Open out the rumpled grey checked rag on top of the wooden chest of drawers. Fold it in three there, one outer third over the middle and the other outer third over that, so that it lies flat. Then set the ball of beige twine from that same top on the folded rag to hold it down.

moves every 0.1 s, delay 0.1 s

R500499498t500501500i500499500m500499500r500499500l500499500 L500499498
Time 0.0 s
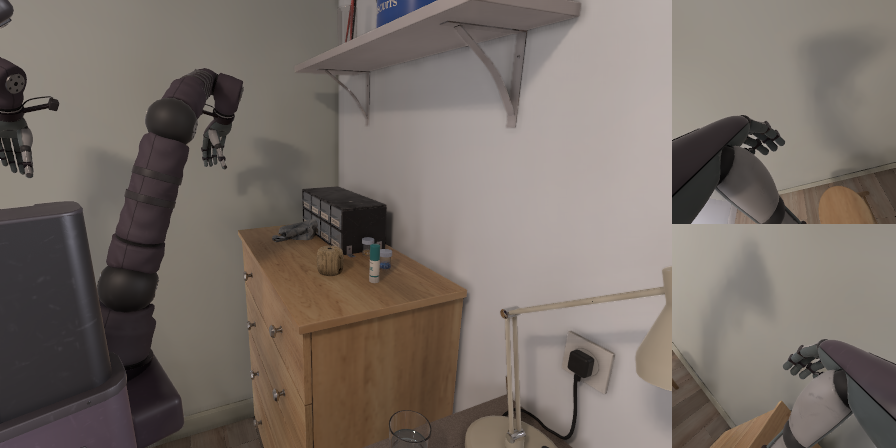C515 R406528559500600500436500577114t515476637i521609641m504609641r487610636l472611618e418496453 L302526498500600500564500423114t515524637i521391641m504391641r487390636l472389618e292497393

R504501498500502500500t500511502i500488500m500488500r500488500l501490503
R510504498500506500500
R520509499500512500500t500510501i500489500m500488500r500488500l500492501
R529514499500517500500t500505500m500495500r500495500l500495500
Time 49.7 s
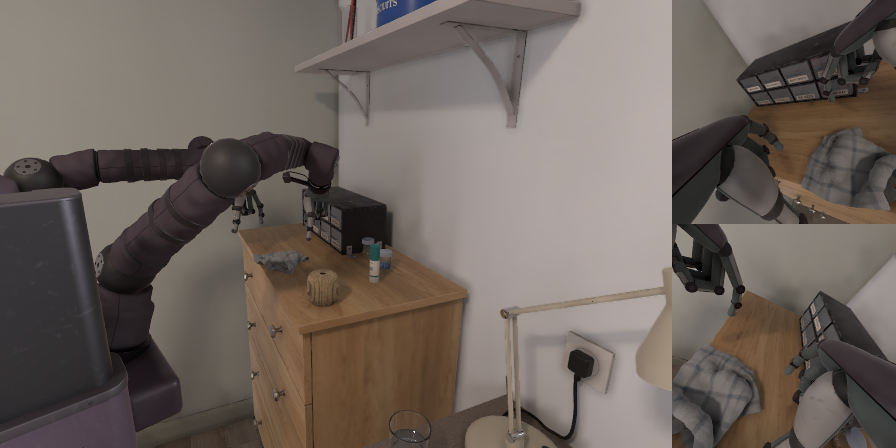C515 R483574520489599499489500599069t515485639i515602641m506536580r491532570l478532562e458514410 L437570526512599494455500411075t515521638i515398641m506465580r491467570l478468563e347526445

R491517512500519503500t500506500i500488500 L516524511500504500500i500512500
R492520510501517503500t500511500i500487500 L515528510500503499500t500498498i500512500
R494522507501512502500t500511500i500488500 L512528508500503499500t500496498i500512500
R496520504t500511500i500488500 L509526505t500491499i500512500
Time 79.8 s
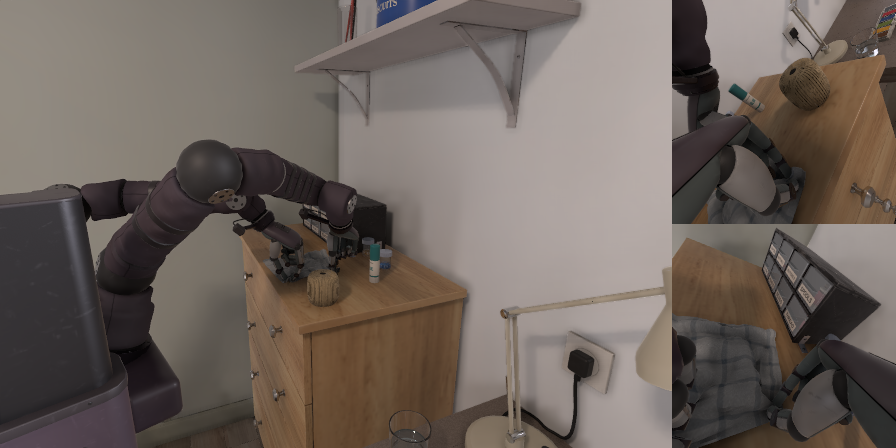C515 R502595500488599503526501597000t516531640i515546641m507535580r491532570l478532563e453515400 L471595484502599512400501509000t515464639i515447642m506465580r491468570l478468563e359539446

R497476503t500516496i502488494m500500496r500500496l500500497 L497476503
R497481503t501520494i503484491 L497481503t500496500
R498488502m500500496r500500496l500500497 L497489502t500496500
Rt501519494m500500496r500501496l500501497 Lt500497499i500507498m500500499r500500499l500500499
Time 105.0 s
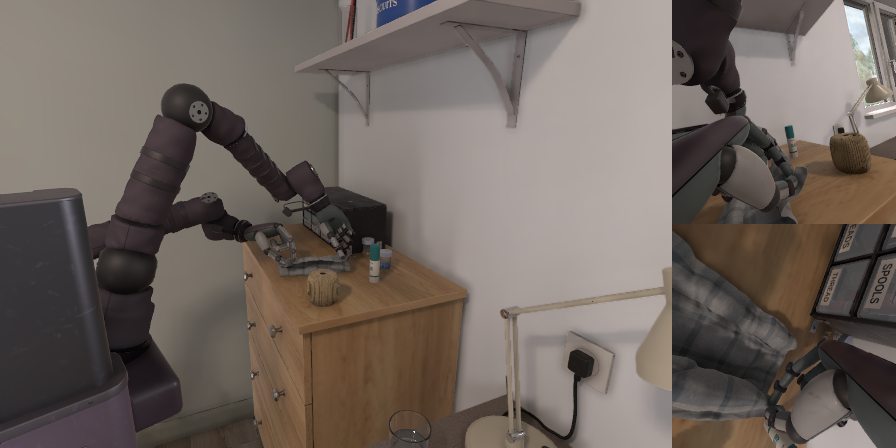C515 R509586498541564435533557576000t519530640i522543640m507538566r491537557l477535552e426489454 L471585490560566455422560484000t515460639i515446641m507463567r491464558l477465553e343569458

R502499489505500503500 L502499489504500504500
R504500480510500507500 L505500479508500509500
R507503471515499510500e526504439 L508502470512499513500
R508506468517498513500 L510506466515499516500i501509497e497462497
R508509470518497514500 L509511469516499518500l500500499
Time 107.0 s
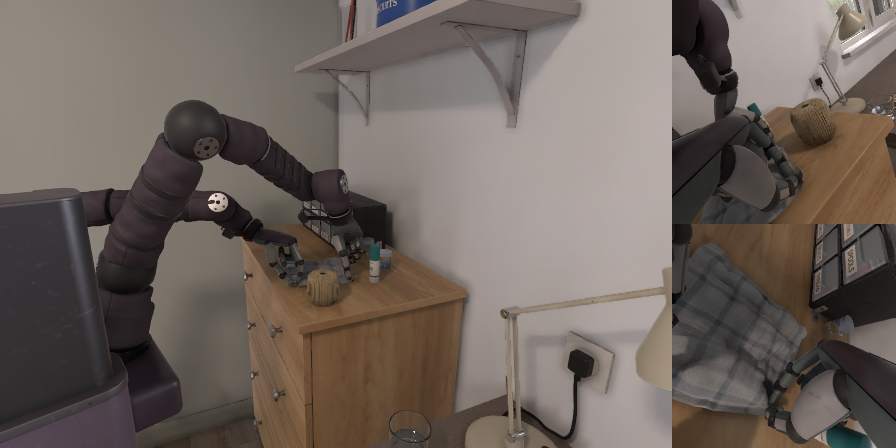C515 R513594485522591464514534593000t519530640i522543640m507538566r491537557l477535552e443499414 L475593475532593481406533499000t516460639i515446641m507463567r491464558l477465552e346545454

hold
R500498499t497516495i496488493m500499501r500499501 L497499499t500496499i501506498m500501501r500500501l500501501
R500498500t497506498i495499497m500498506r500498505l501498504 L497498499t499505500i500500499m500499504r500502505l500502504
R500498500501500500500t496495500i494514500m500499507r500497509l501499507 L496498499t499515501i499493500m500502508r500504508l500502505
R501498500t498490500i496519501m500498510r500499508l501497509 L496498499t499519501i499491500m500501507r500502507l500501506
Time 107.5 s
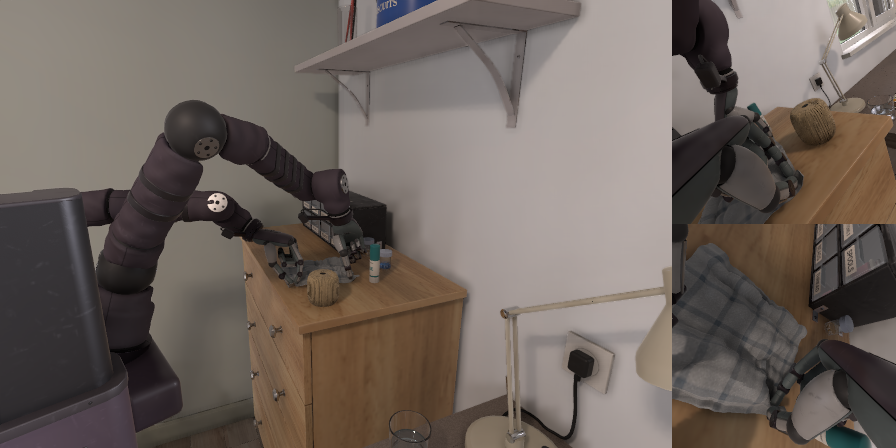C515 R513593485523591464514534593000t516531639i518546640m507536569r491535560l477534554e443499414 L474593475532593481406533499000t515462639i516446640m507463569r491466561l478466555e346545454

R500498500t499488500i498519501m500498507r500499507l500498507 L496498498t500514500r500501507l500501506
R500496501t500493500i499509500m500498505r500498505 L496496498m500500503l500502504
R498488504t500498500i500502500m500500503 L494488501m500501505
R495477508501499501500 L489477505501499501500
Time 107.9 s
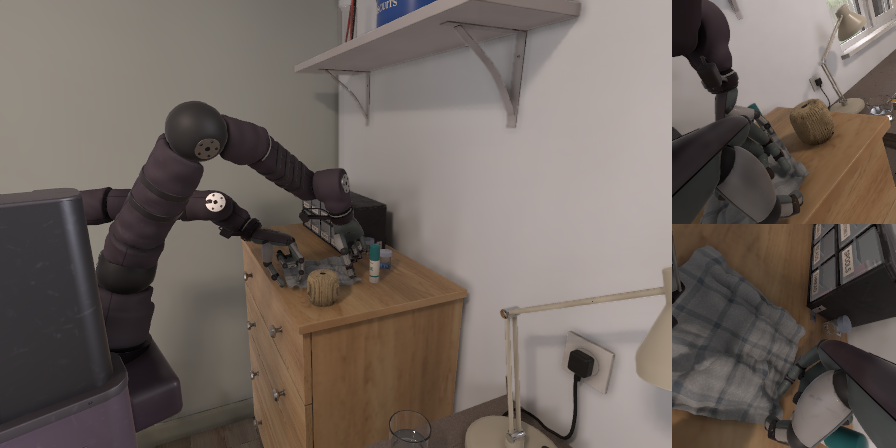C515 R514593485522591465514533593015t515520639i515564640m507534578r491533570l477532563e444500414 L473593474532593481406533499014t515479639i515437641m507464576r491467569l478468562e345544454

R488469514503497503500 L477468512502496504500m500500503
R481466521507495506500 L465464517503493508500
R474471525510492509500e513518480 L454469521504490512500
R470479528513489512500 L449475524505488515500
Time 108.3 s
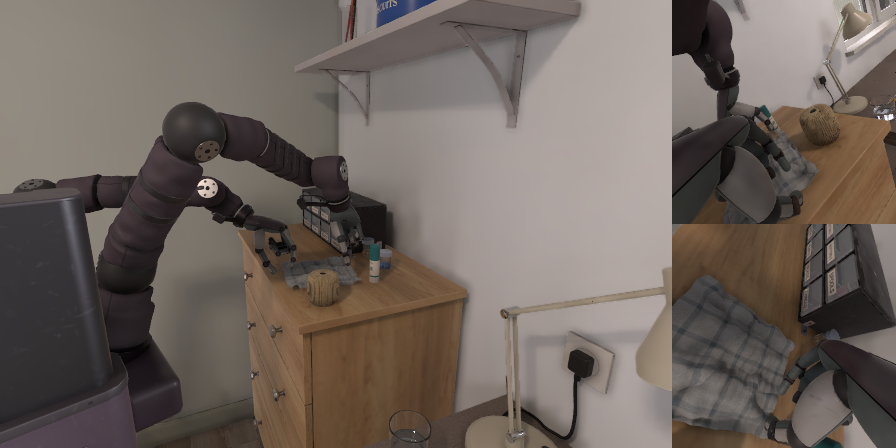C515 R511586489521592468511531595014t515520639i515564640m507535579r491532570l477532563e444500412 L468585478530594484405530497014t515479639i515436641m507465580r491467570l478469562e341538453

R467487530514487513500 L447483529505486517500e481464486
R465492531513486513500 L447488536505485516500
R464497534512487512500 L450493545505485514500
R463500535510487510500 L453497551504486512500
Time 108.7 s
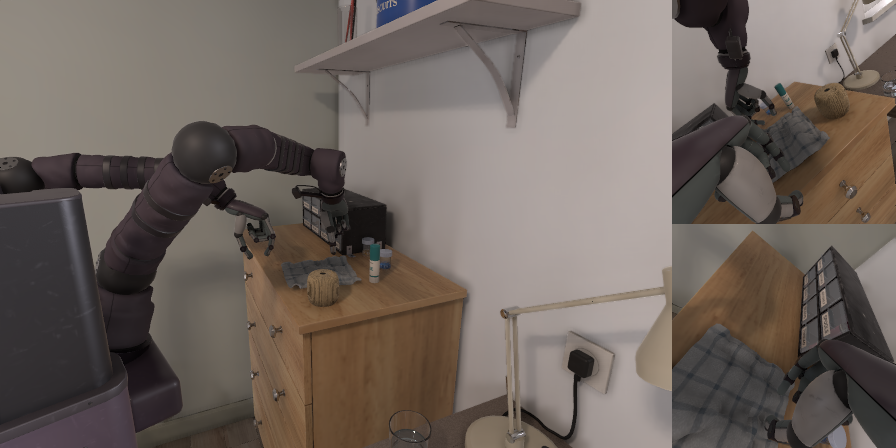C515 R500580500511598485493516599014t515520639i515564640m507535579r491532570l477532563e449508405 L450579488514599493402512482014t515479639i515436641m507465580r491467570l478469562e334525449

R464503535509488508500 L458499554504487510500
R466504533509489507500 L462500554503488509500
R471503528507491505500 L468500545503490507500
R477502522506493504500 L475500535502492505500
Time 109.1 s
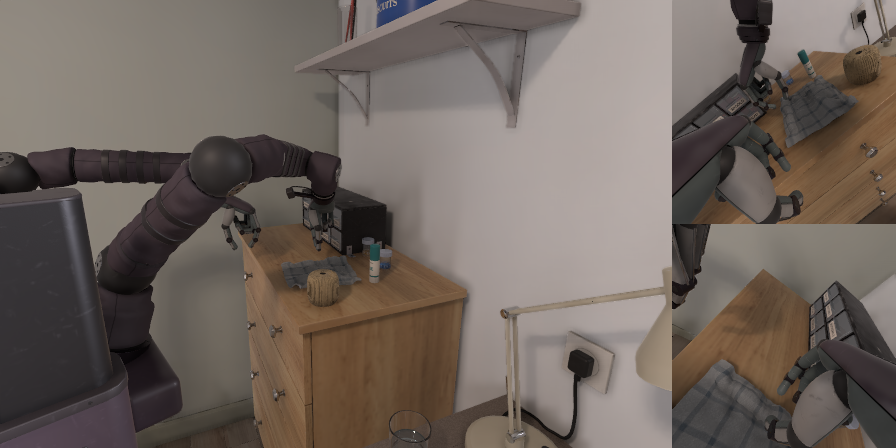C515 R489582512503600496479505598014t515520639i515564640m507535579r491532570l477532563e455513406 L436579506504600498405503469014t515479639i515436641m507465580r491467570l478469562e332523448

R485501513 L484500521502495503500
L491499511
L496499504501499501500
L498499501
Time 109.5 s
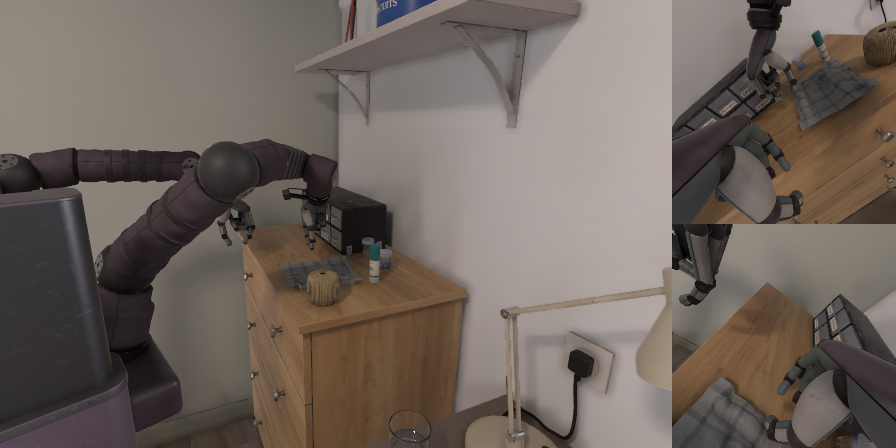C515 R484582517501600500475501597014t515520639i515564640m507535579r491532570l477532563e458516407 L431579513500600500407500464014t515479639i515436641m507465580r491467570l478469562e333524448

R499499500
hold
R499500499t500503500i500496500
R500507494500501500500t500505499i500496499r500500499l500500499
R501516488500503500500t500503500i500497500r500501500l501500500
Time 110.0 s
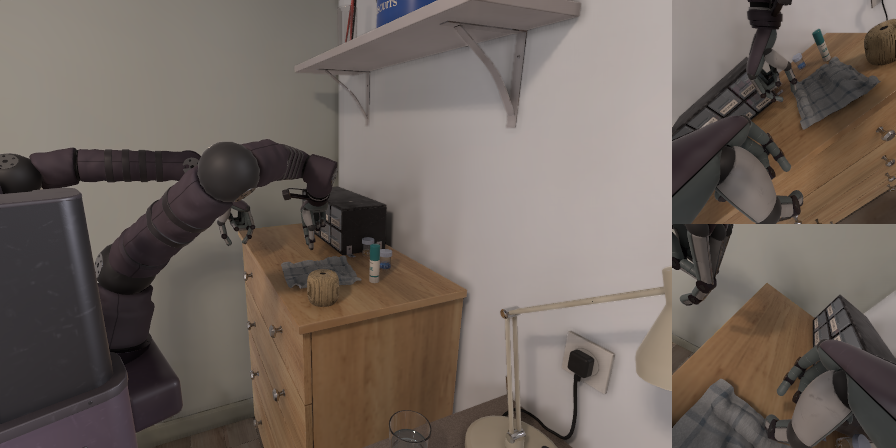C515 R484582517500600500475500597012t515521639i515562641m507535579r491532570l477532563e458516407 L431579513500600500407500463014t515479639i515436641m507465580r491467570l478469562e333524448

R502525484500504500500t500505499i500495498m500500499r500500499l500500499e499505489
R501531483500505500500t500498500i500501500m500500501r500500501l500500501
R501530487t501504500i501495499m500500499r500500499l500500499
R499524493t500498501i500502501m500500501r500500501l500500501
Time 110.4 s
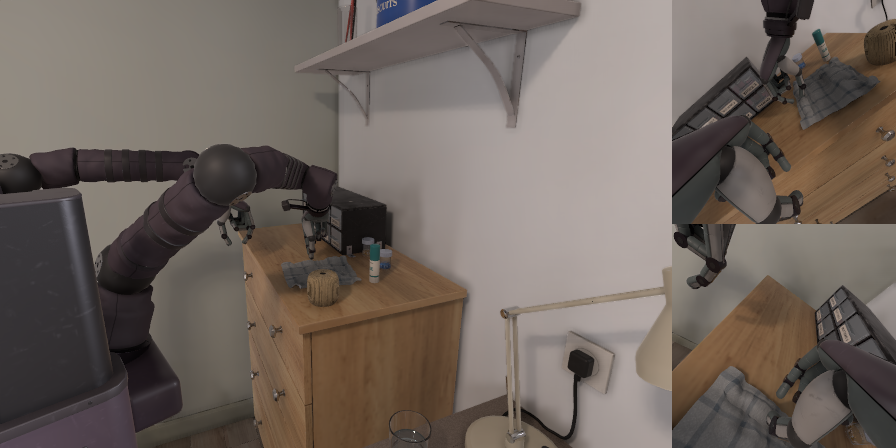C515 R485590512500600500479500598008t515524639i515559639m507535579r491532570l478532563e457517404 L431579513500600500407500463014t515479639i515436641m507465580r491467570l478469562e333524448

R499515497
hold
hold
R499500499l500500499
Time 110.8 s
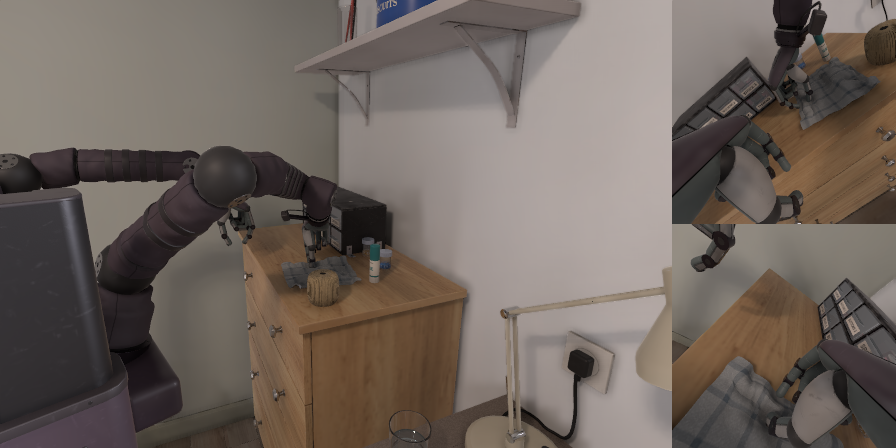C515 R485595511500600500480500598009t515524640i515560640m507535580r491532571l478532563e458517404 L431579513500600500407500463014t515479639i515436641m507465580r491467570l478469562e333524448

R499500499
hold
Rt500505500i500496500
hold
Ri500496500
R499501500t500504500i500496500
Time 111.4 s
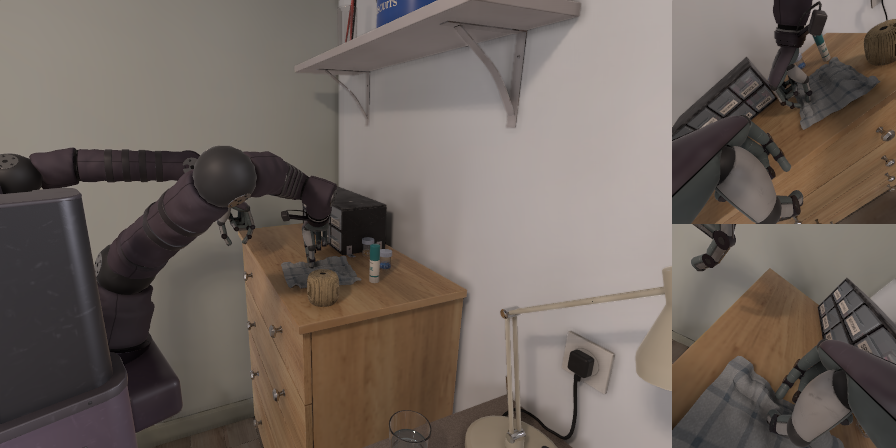C515 R485595511500600500480500598003t515528640i515557640m507535580r491532571l478532562e457517404 L431579513500600500407500463014t515479639i515436641m507465580r491467570l478469562e333524448

Rt500504500i500496500
Rt500504500i500496500
Rt500504500i500496500
Rt500504500i500496500
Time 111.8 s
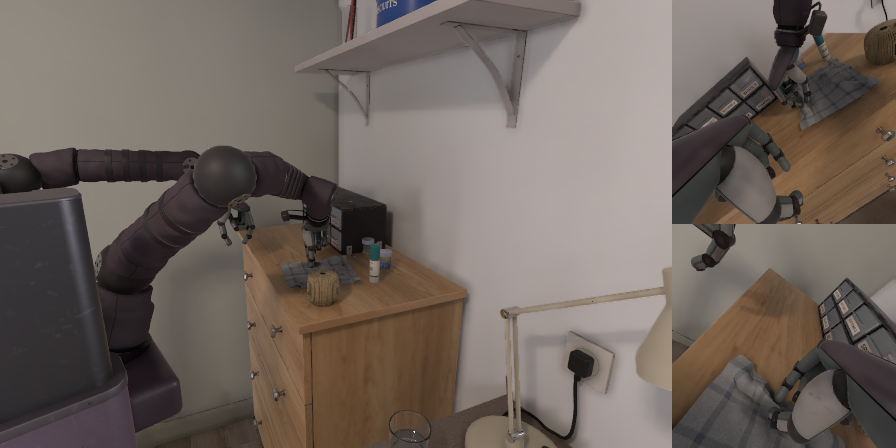C515 R485595511500600500480500598000t515531640i515553640m507535580r491532571l478532562e458517404 L431579513500600500407500463014t515479639i515436641m507465580r491467570l478469562e333524448

Rt500505500i500495500
Ri500495500
Rt500505500i500495500
Rt500506500i500494500
Rt500502499i500498499
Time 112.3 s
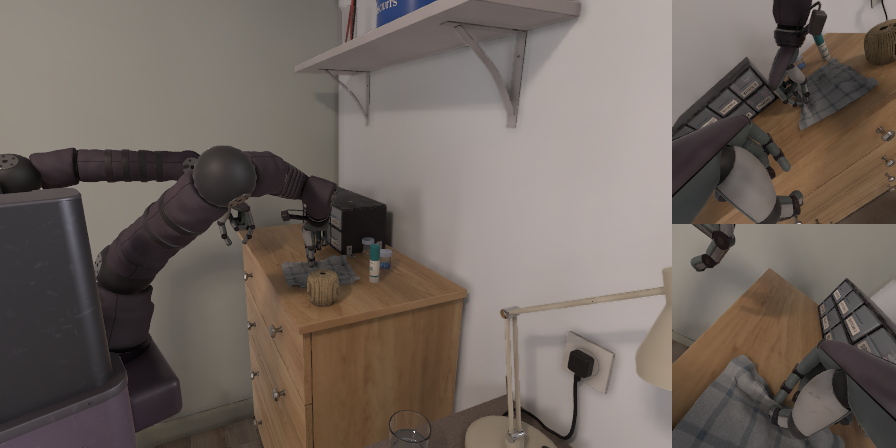C515 R485595511500600500480500598000t515534640i515548641m507535580r491532571l478532562e458517404 L431579513500600500407500463014t515479639i515436641m507465580r491467570l478469562e333524448

Rt501510497i501491496m500500499r500500499
Rt502517495i503485493m500500496r500500496l500501497
Rt502521493i504481491
Rm500500496r500500496l500500497
Rm500500496r500501496l500501497
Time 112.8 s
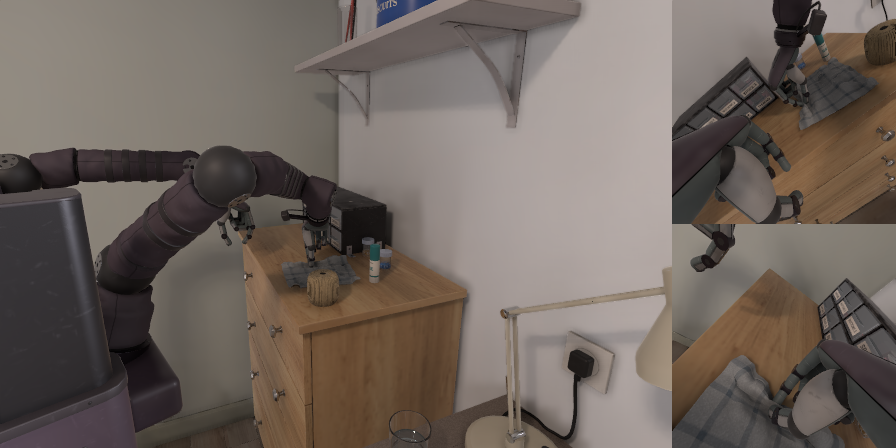C515 R485595511501600500480500598000t516534641i517548642m507535577r491532567l478532560e458517404 L431579513500600500407500463014t515479639i515436641m507465580r491467570l478469562e333524448

Rm500500496
Rm500500496r500501497l500501497
Rm500500496r500501497l500501497
Rm500500496r500501497
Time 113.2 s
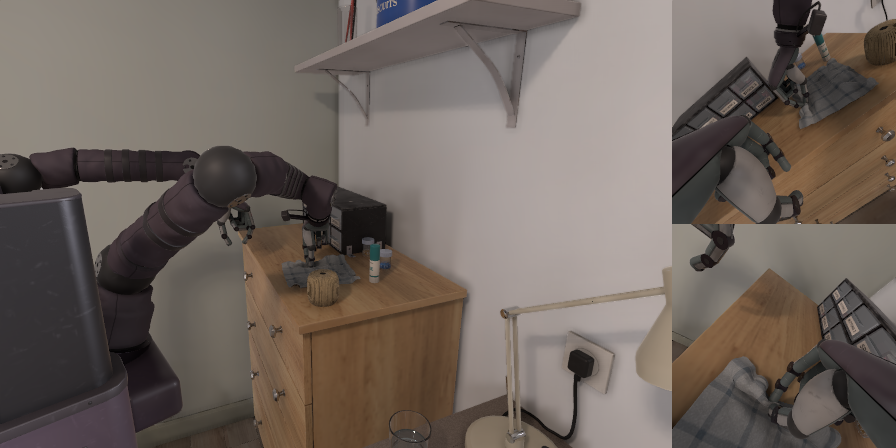C515 R485595511501600500480500598000t516534640i522547641m507535572r491533563l478533557e458517404 L431579513500600500407500463014t515479639i515436641m507465580r491467570l478469562e333524448

Rm500501496r500501497l500501497
Rr500501497
Rm500502498r500501498l499501498
Rr500502498
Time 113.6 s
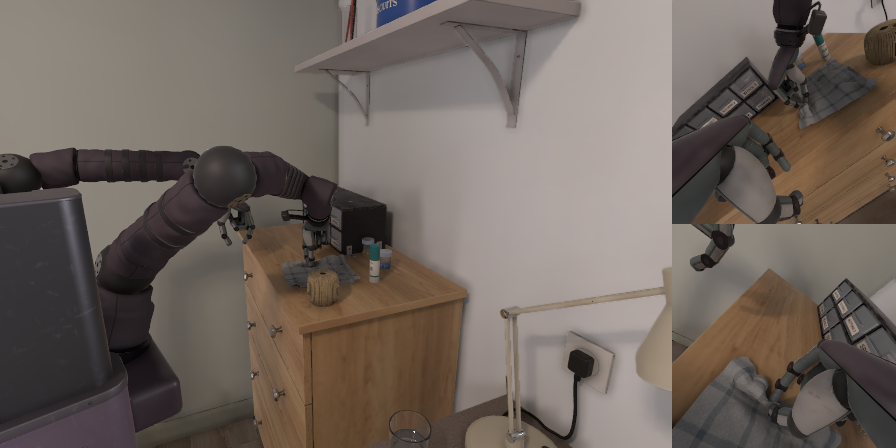C515 R485595511500600500480500598000t516534640i522547641m507536567r491535559l478535553e458517404 L431579513500600500407500463014t515479639i515436641m507465580r491467570l478469562e333524448

R498501500
R495498503500499500500m500501499
R492495507500498500500
R487494513500496500500
R484495517500493500500
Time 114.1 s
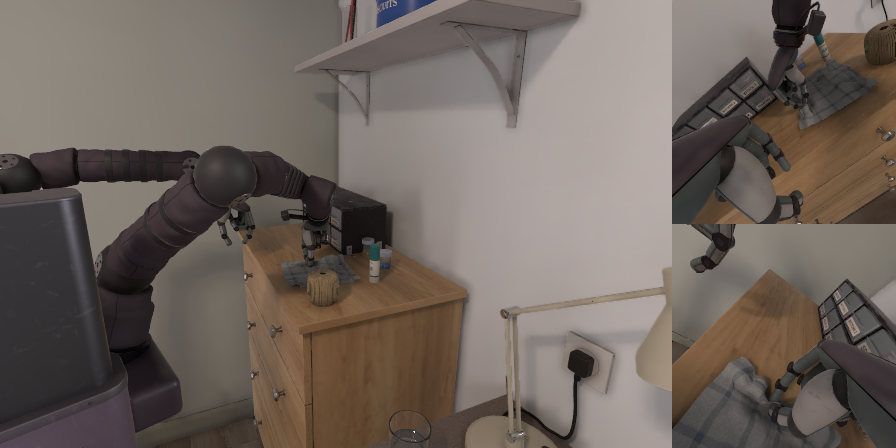C515 R484595512500600500479500598000t516535640i522546641m507538565r491537557l477535552e458517404 L431579513500600500407500463014t515479639i515436641m507465580r491467570l478469562e333524448

R482497520500492500500
R482499520500491500500
R483499519500491500500
R484499516500492500500
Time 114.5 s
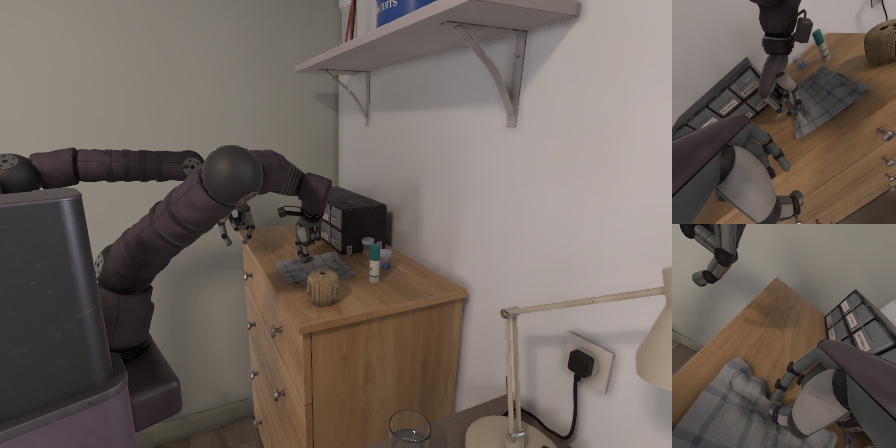C515 R479594518500600500472500596000t516535640i522546641m507538565r491537557l477535552e460517409 L431579513500600500407500463014t515479639i515436641m507465580r491467570l478469562e333524448

R489499511
R493499506
hold
hold
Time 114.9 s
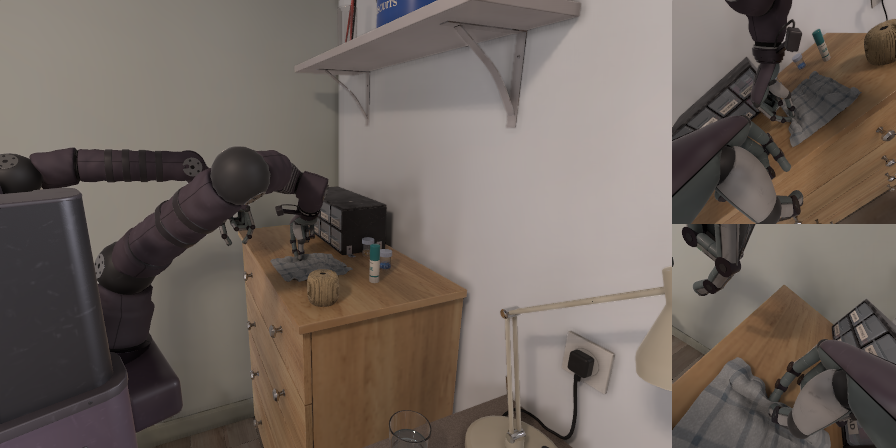C515 R476594522500600500465501594000t516535640i522546641m507538565r491537557l477535552e462518412 L431579513500600500407500463014t515479639i515436641m507465580r491467570l478469562e333523448

hold
R501495495506500503500
R503490490512500505500
R506486485518500508500
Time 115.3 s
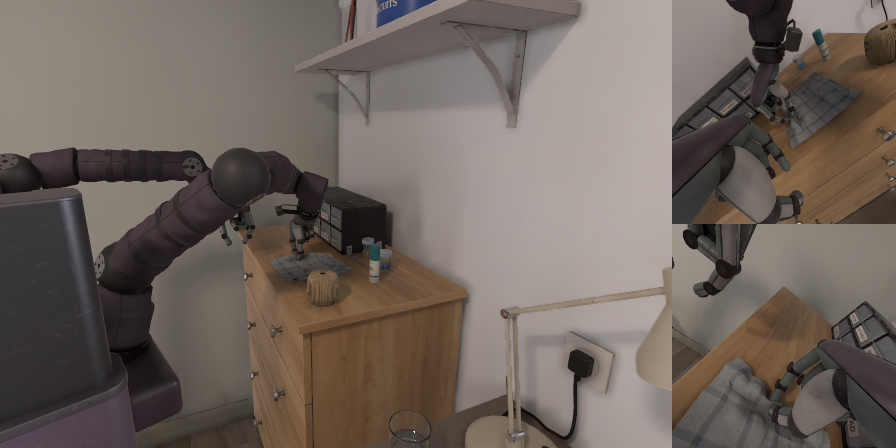C515 R475593522499600502465498594000t516535640i522546641m507538565r491537557l477535552e462518412 L431579513500600500407500463014t515479639i515436641m507465580r491467570l478469562e333523448

R507484482521500509500e508552450
R508486480523500510500
R508489478523500510500e502560452
R509492477523500510500e498558457
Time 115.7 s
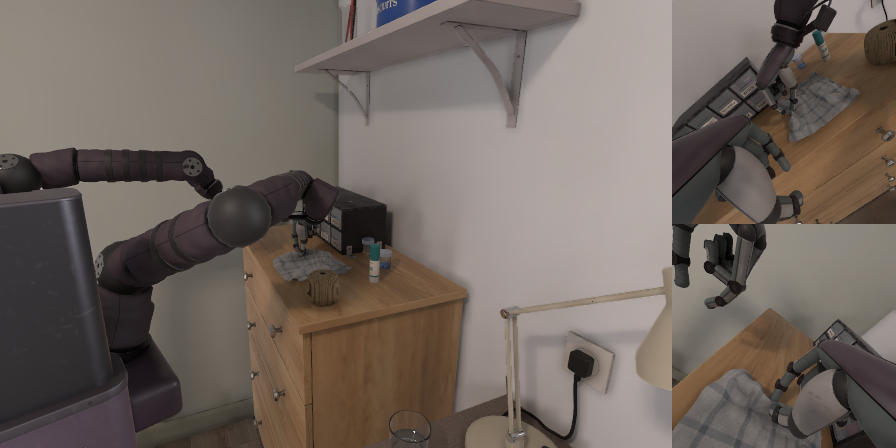C515 R477589518490596524466474590000t515535640i522546641m507538565r491537557l477535552e464532397 L431579513500600500407500463014t515479639i515436641m507465580r491467570l478469562e333524448

R509495476523500510500e494551463
R509501476520500508500e492546468
R509508476516500507500e492536476
R506515482e494519486
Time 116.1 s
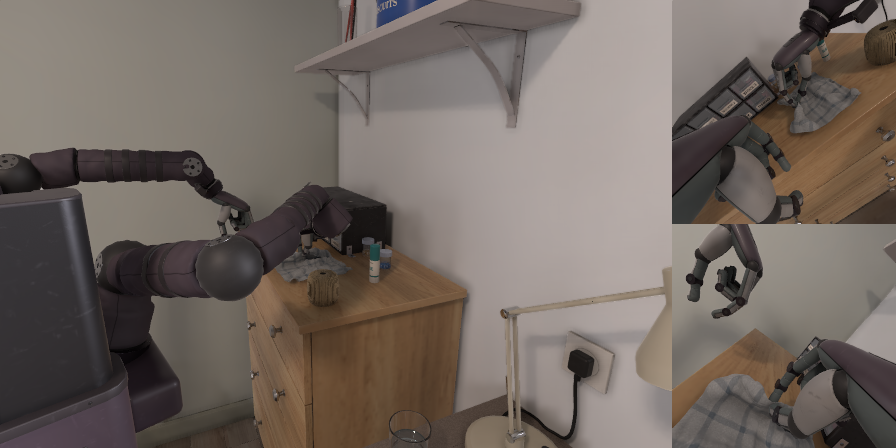C515 R480587512481587546470450581000t515536640i522546641m507538565r491537557l477535552e462549384 L431579513500600500407500463014t515479639i515436641m507465580r491467570l478469562e333524448

R504519489503500502500e497501496
R501515495e500494502
Rt502518494
hold
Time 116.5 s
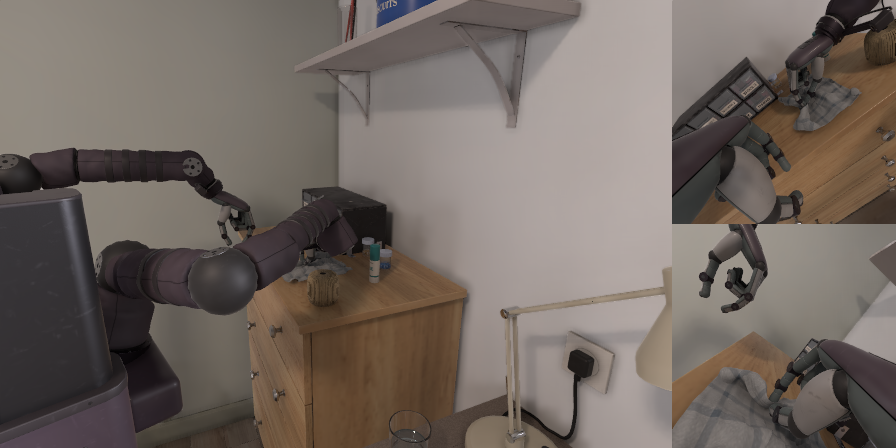C515 R481592509479584551471445578000t515536640i522546641m507538565r491537557l477535552e461553381 L431579513500600500407500463014t515479639i515436641m507465580r491467570l478469562e333524448

hold
hold
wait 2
R494492500e498489501
R489484500499500499500e494475502
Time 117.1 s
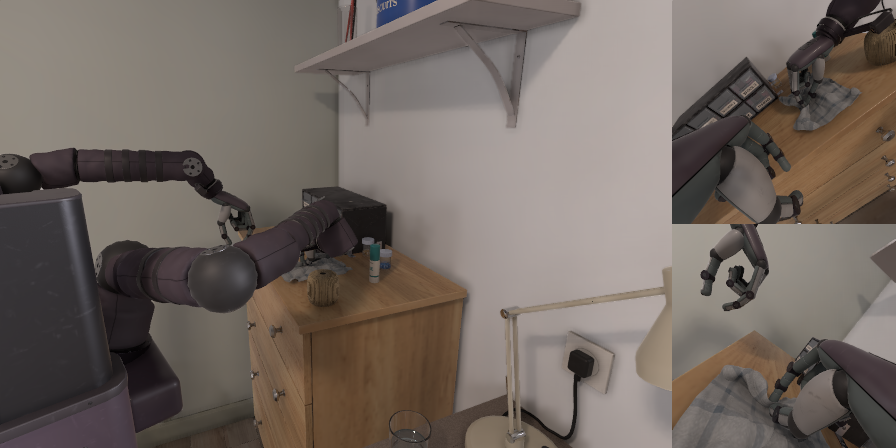C515 R481593508479584550471445579000t515536640i522546641m507538565r491537557l477535552e460552381 L431579513500600500407500463014t515479639i515436641m507465580r491467570l478469562e333524448

R482478505495500497500e492459508
R479478511491500495500e492448517
R478485517485500494500
R481492521482500492500
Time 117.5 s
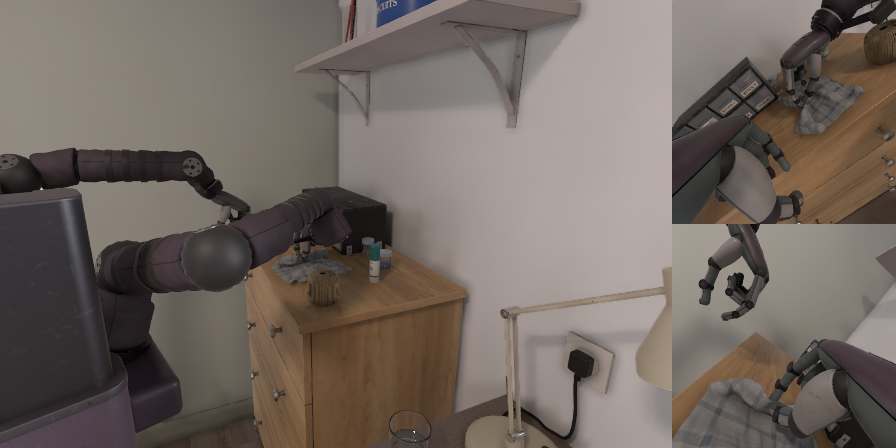C515 R477588509481586547470449581000t515536640i522546641m507538565r491537557l477535552e458542382 L431579513500600500407500463014t515479639i515436641m507465580r491467570l478469562e333524448

R484500522479500491500
R487504522479500491500
R489509521478500491500
R490512520479500490500
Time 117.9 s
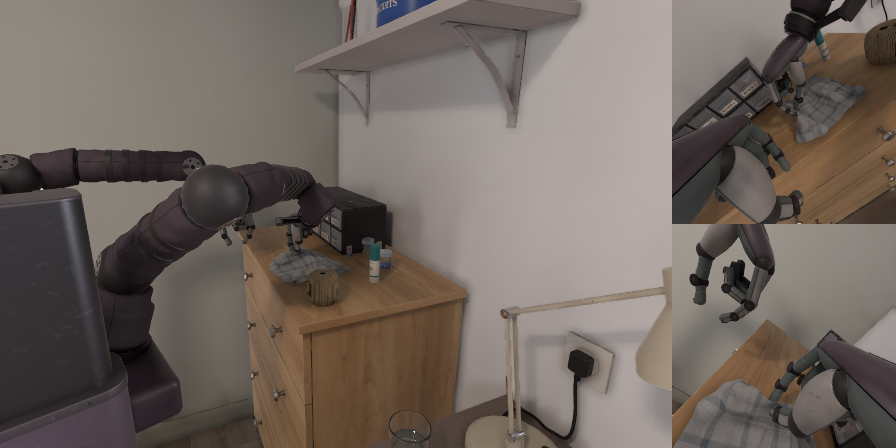C515 R473587515488595528466470589000t515536640i522546641m507538565r491537557l477535552e456521395 L431579513500600500407500463014t515479639i515436641m507465580r491467570l478469562e333524448

R492514518480500491500
R493514516483500492500
R496510510488500494500
hold
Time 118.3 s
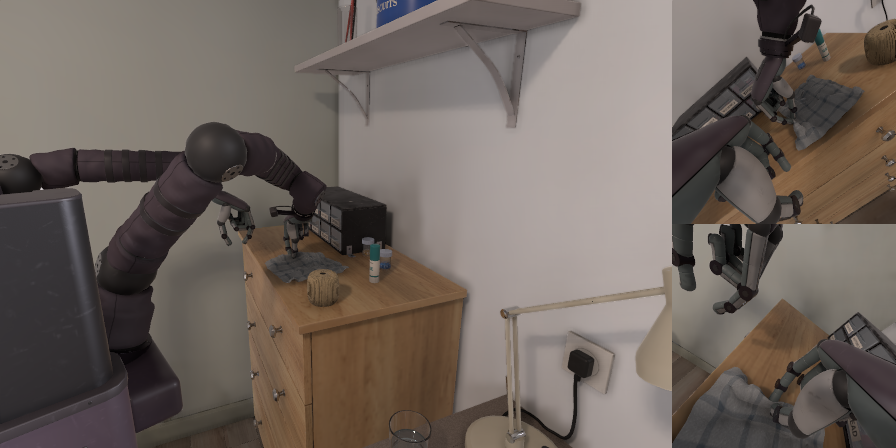C515 R471592520497600506465494593000t514536640i522546641m507538565r491537557l477535552e452507413 L431579513500600500407500463014t515479639i515436641m507465580r491467570l478469562e333524448

hold
R499500499
hold
hold
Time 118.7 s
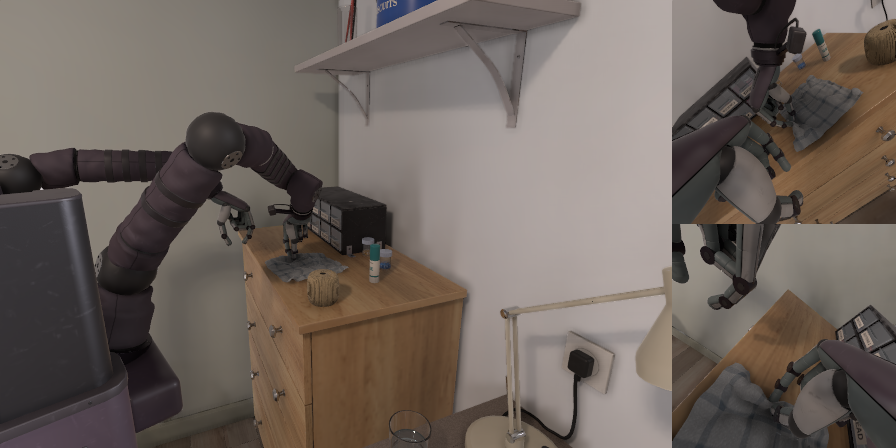C515 R470593521500600500464500593000t514537640i522546641m507538565r491537557l477535552e450504419 L431579513500600500407500463014t515479639i515436641m507465580r491467570l478469562e333524448

hold
hold
R499500499
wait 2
R499501500
R499503500
R498505500
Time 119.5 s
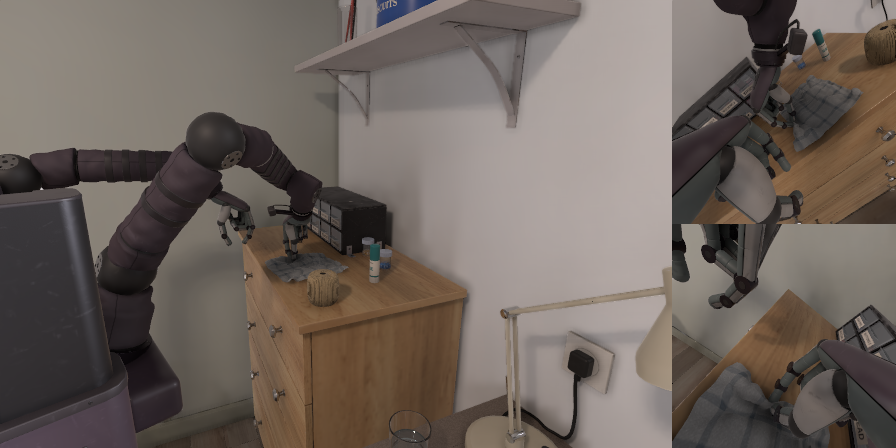C515 R470594521500600500464500593000t514537640i522546641m507538565r491537557l477535552e450504419 L431579513500600500407500463014t515479639i515436641m507465580r491467570l478469562e333524448

R498504500
R499503500
hold
R499501499
hold
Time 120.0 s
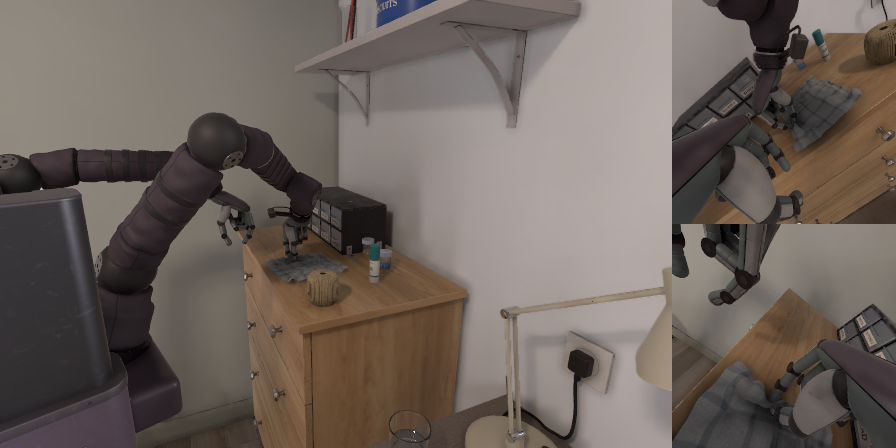C515 R470595521500600500464500593000t513537640i522546641m507538565r491537557l477535552e451504419 L431579513500600500407500463014t515479639i515436641m507465580r491467570l478469562e333524448

hold
R499499499
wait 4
Rt503511496i496488493m500499502r500499502l501500501
Rt502498499i495500497m500498508r500497507l501498505
Rt502486500i495514499m500499508r500497507l501497510
Rt505483501i497517500m500497510r500496509
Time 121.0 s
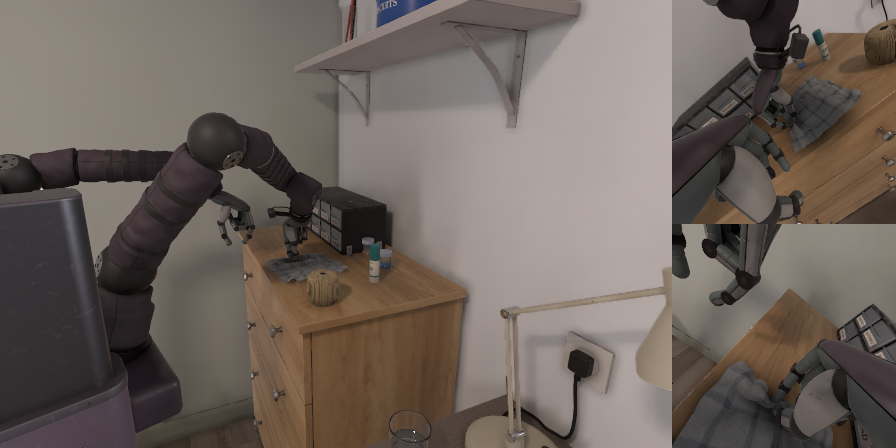C515 R470595521500600500464500593000t510537639i518547641m507537568r491535560l477535554e451504419 L431579513500600500407500463014t515479639i515436641m507465580r491467570l478469562e333524448

Rt503485500i498517501r500499507l500499505
Rt501494500i499507500m499499506r500499505
Rt500499500i500501500
hold
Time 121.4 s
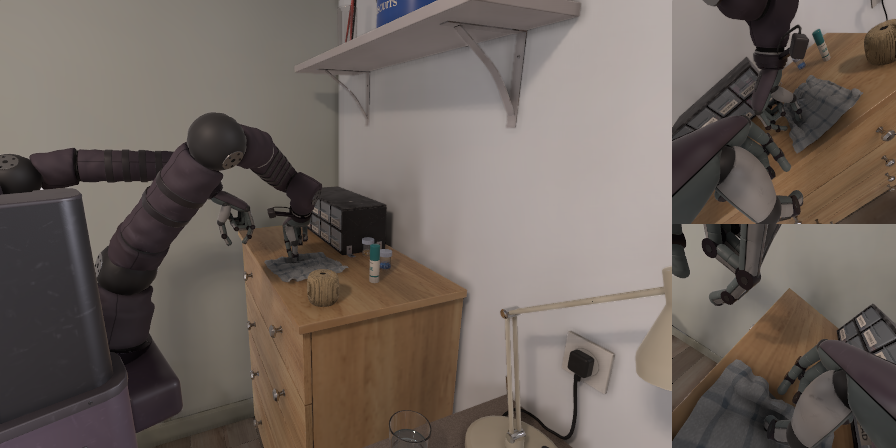C515 R470595521500600500464500593015t516519639i515565640m506534579r491532570l478532562e451504419 L431579513500600500407500463014t515479639i515436641m507465580r491467570l478469562e333524448

R499500500i500499500m500501500
Ri500499500
R499501500
hold
R499500500
hold
Rt499501500
R499499500
R499490500 L501499500500497500500
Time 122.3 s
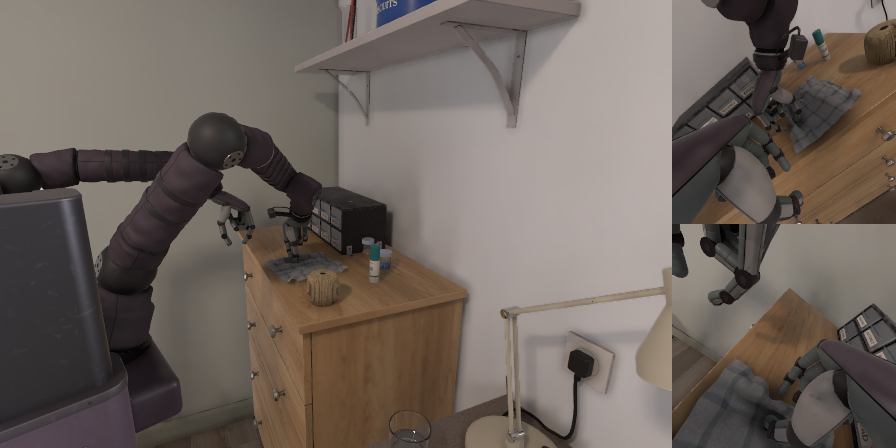C515 R470595521500600500464500593015t515520640i515564641m506535580r491532570l478532562e451504420 L431579513500600500407500463014t515479639i515436641m507465580r491467570l478469562e333524448

R499478500 L504498501499493499500
R502469501500498500500 L509497501498486499500
R506467503500495499500 L513497502498481498500
R510473506501492499500 L517498503497477498500
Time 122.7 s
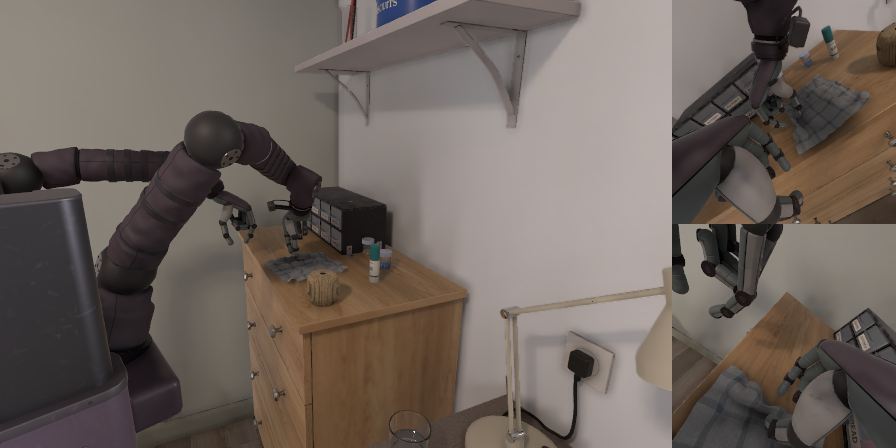C515 R470589522501600500464500593014t515521640i515564641m506535580r491532570l478532562e450503419 L433578514501600499411500455014t515479639i515436641m507465580r491467570l478469562e335523447

R513481508501490498500 L518499504497475498500
R515489509501489498500 L518500504497474498500
R516494509501488498500 L517500504498474497500
R517497509501487498500 L517500503498474497500
